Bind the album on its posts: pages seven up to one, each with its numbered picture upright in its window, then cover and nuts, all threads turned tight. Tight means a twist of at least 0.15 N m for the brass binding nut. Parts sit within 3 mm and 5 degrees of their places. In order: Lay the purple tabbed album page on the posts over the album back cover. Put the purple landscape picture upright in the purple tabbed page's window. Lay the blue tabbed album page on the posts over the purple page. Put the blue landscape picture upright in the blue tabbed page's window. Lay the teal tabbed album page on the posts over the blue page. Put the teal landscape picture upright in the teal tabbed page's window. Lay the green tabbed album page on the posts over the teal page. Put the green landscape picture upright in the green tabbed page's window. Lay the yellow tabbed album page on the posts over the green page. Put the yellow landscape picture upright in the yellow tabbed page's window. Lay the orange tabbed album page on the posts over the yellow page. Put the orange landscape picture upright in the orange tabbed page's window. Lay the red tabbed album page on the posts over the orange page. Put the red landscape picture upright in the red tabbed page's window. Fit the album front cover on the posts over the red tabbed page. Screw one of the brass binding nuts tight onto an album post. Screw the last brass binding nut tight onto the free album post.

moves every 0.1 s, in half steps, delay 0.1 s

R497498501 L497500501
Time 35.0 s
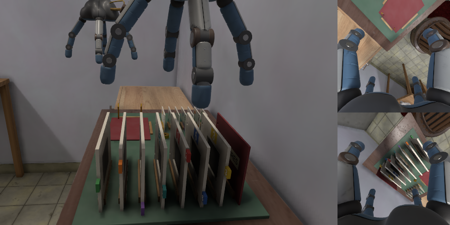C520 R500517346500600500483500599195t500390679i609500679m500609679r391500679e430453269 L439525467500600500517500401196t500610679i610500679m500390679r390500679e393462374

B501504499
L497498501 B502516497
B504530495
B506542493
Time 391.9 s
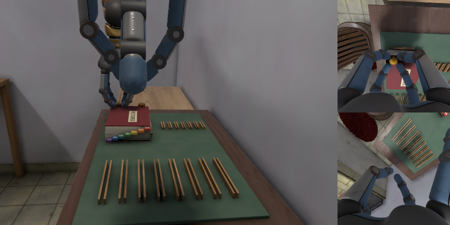C520 R483513336500600500599500513009t500486679i646500657m500514679r354500658e425416253 L455563454500600500543500590033t500526679i526500679m500474679r474500678e412440534

L498500502500402500500
L498500500500404500500
L498498500500404500500e493528505
L498498502500404500500
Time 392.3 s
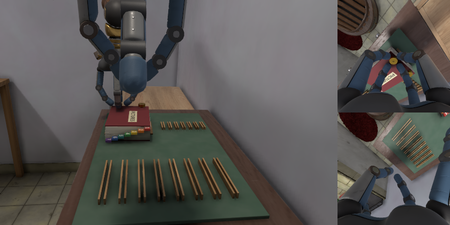C520 R483513336500600500599500513009t500486679i646500657m500514679r354500658e425416253 L455563454500600500470500595033t500526679i526500679m500474679r474500678e409446536

L498498500500404500500
L496500500500402500500e489534507
L496500500500402500500
L498498500500404500500e489534505
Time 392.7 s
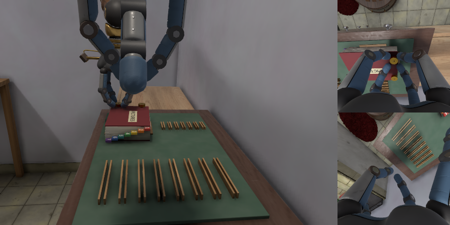C520 R484513336500600500599500513009t500486679i646500657m500514679r354500658e425416253 L455563455500600500413500549033t500526679i526500679m500474679r474500678e406453538

L498500502500404500500
L498500500500404500500e490538501
L498500500502402500500
L498498500502402498500e488542501
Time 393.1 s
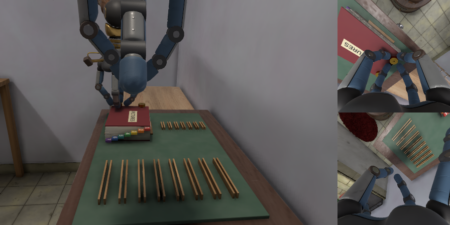C520 R484513336500600500599500513009t500486679i646500657m500514679r354500658e425416253 L455563454499600500403499478033t500526679i526500679m500474679r474500678e403461539

L498500500500404498500e486540503
L498500500500404500500
L498500502500404500500e486542499
L496502502500404500500
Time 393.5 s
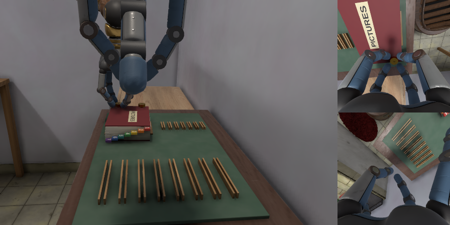C520 R483513336500600500599500513009t500486679i646500657m500514679r354500658e425416253 L455563454499600500444500417033t500526679i526500679m500474679r474500679e399471540

L498500500500410498500e486544495
L498500500500444498500
L498500500500480500500
hold
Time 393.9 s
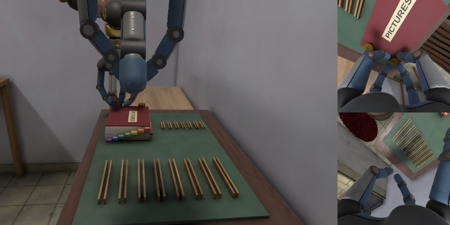C520 R483513336500600500599500513009t500486679i646500657m500514679r354500658e425416253 L455563455500600500493500400033t500526679i526500679m500474679r474500679e396477540

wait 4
L498500500
hold
hold
hold
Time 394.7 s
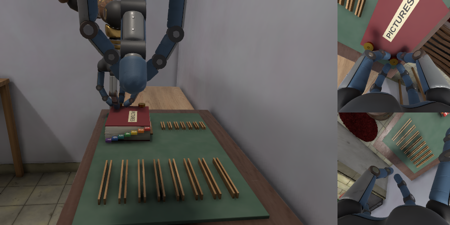C520 R484513336500600500599500513009t500486679i646500657m500514679r354500658e425416253 L455564454500600500493500400033t500526679i526500679m500474679r474500679e397477540

L498500500500490500500t500495500i496500500m500505500r504500500
L498500500500482498500
L498500502500478498500t500495500i495500500m500505500r505500500
L498500502500486500500t500497500i495500500m500504500r505500500
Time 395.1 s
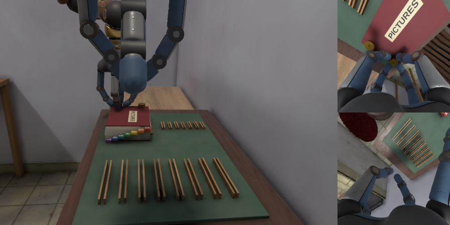C520 R483513336500600500599500513009t500486679i646500657m500514679r354500658e425416253 L455564454500600500505500400024t500521679i523500679m500478679r478500679e396479540

L498500500500528500500t500498499i497500499m500504498r503500499e514478497
L498500500500574500500t500495497i494500496m500508495r507500496
L498500500500596500500t500493496i491500494m501512493r510500494
L498498500500600500500i491500495e524454496
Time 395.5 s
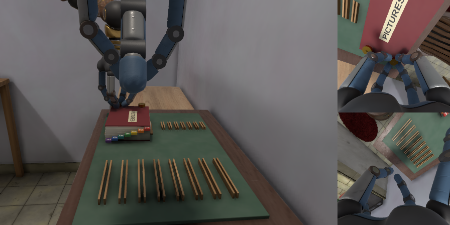C520 R484514336500600500599500513009t500486679i646500657m500514679r354500658e425416253 L455564454500600500462500408019t500519678i519500677m499480678r480500678e398473540

L498498500500600500500r510499495
L498498500500598500500r509499495e523456494
L498498502500598500500
L498498502500600500500e521460492
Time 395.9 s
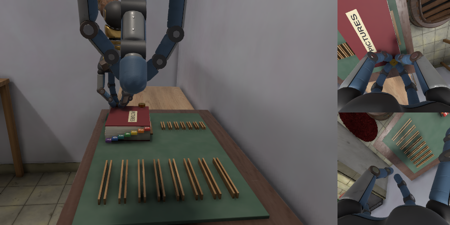C520 R484513336500600500599500513009t500486679i646500657m500514679r354500658e425416253 L455564454500600500409500459019t500519678i519500677m500480678r480500678e403463539

L498498500500598500500
L498498500500598500500e519462492
L498498500500600500500
L500498500500600500500e519466488
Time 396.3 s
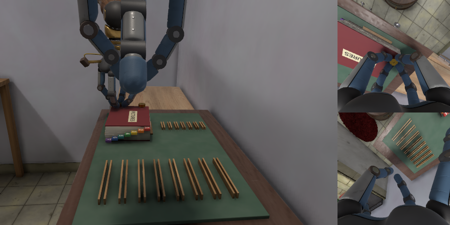C520 R484513336500600500599500513009t500486679i646500657m500514679r354500658e425416253 L455564454500600500406500534019t500519678i519500677m500481678r480500678e406454538

L498498500500598500500
L498498500500596500500e517466488
L498498500500594500500
L498498500500594500500
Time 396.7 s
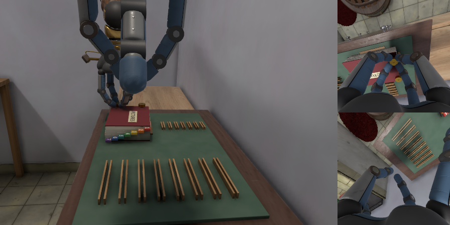C520 R484513336500600500599500513009t500486679i646500657m500514679r354500658e425416253 L455564454500600500453500588019t500519678i519500677m499481678r480500678e410447536

L498498500500594500500e518472486
L498498500500594500500
L498498500500594500500
L498498500500594500500e516474484
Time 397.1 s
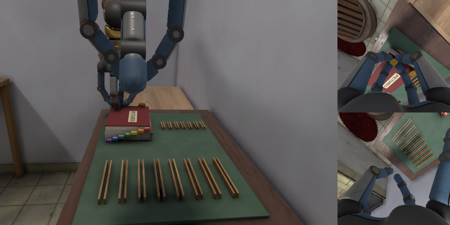C520 R484513336500600500599500513009t500486679i646500657m500514679r354500658e425416253 L455564455500600500523500597019t500519678i519500677m499481678r480501678e412441534

L498498500500594500500
L498498500500594500500t500493496i493501496m502510495r509497495
L498498498500594500500e514482483
L498498500500596500500
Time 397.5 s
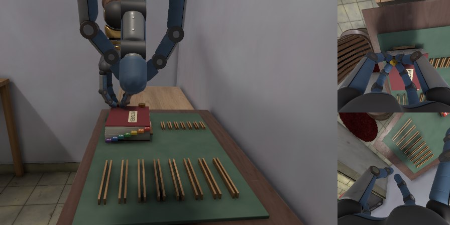C520 R483513336500600500599500513009t500486679i646500657m500514679r354500658e425416253 L455564454500600500581500558019t500519678i519500677m499481678r480500677e415435531

L498498500500596500500e512480485
L498498500500594500500
L498498500500594500500e512482485
L496498500500594500500
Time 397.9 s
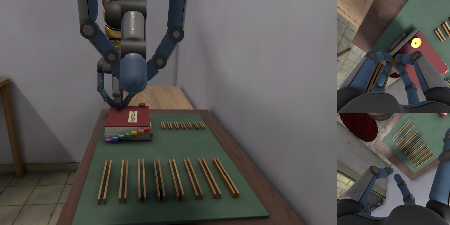C520 R484513336500600500599500513009t500486679i646500657m500514679r354500658e425416253 L455564454500600500599500490019t500519678i519500677m499481678r480500677e417431528

L496498500500594500500e512484483
L498498500500592500500
L498498500500564500500
hold
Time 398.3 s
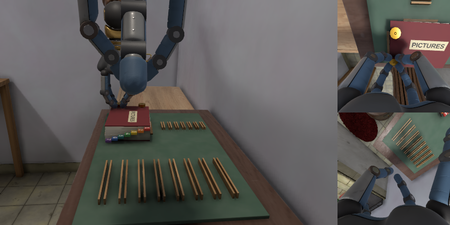C520 R484514336500600500599500513009t500486679i646500657m500514679r354500658e425416253 L455564454500600500575500434019t500519677i519500677m499480678r480500677e418427526

hold
hold
L496498502500512500500t500496498i495501498m502506497r505498497
L496496500500516500500t500499500i499500500m500501500r501500500
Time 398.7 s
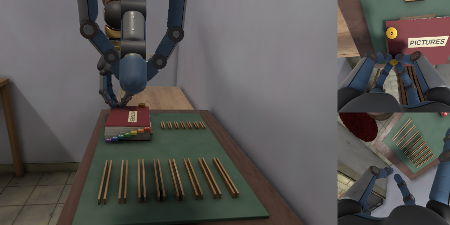C520 R484513336500600500599500513009t500486679i646500657m500514679r354500658e425416253 L455564454500600500571500430019t500519678i519500677m499480678r480500677e418427526

L496496500500476500500t500501500i501500500m500499500r499500500e488536521
L498496500500430500500t500501500i501500500m500499500r499500500
L498496502500410500500t500502499i502500499m500498499r498500499
L498496502500408500500t500503500i502500500m500497500r497500500
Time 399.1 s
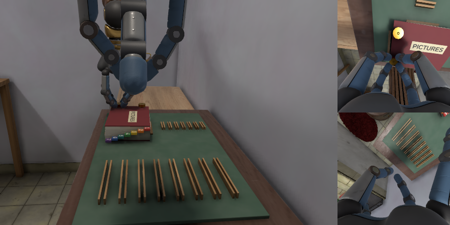C520 R483513336500600500599500513009t500486679i646500657m500514679r354500658e425416253 L455564454500600500593500464023t500521678i521500678m499478678r479500677e415434530

L498498500500406500500i503500500e493526509
L498500500500406500500t500502500i501500500
L498498500500406500500t500502500i501500500m500498500r499500500e493522509
L498498500500406498500i502500501r498500501
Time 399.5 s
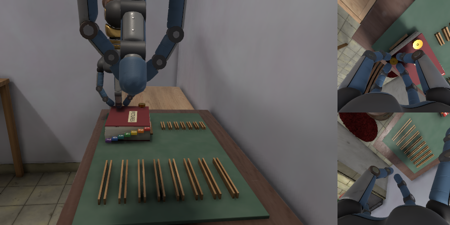C520 R484513336500600500599500513009t500486679i646500657m500514679r354500658e425416253 L455563454499600500594501535029t500524678i523500678m499476678r477500678e413439533

L498500502502408498500t500502501m501498500r498500501
L496500502500408500500i502500501r498500501e491530509
L498498500500406500500
L500498500500404500500e493528505
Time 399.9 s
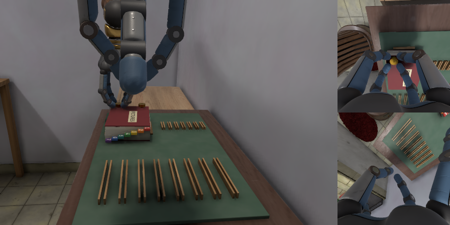C520 R483513336500600500599500513009t500486679i646500657m500514679r354500658e425416253 L455563454500600500548500588032t500526679i525500679m500474678r475500678e410445536

L498500502500402500500
L498500500500402500500
L496500500500402500500e492536503
L498500502500402500500i501500500
